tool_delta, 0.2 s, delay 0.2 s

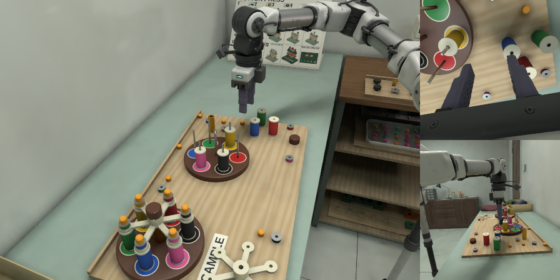R 82 439 779, -1 100 0, 45 0 89, 45. Base. Camera 576, -3 58 81, 100 5 0

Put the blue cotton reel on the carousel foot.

R485535538500499500500 B500500500
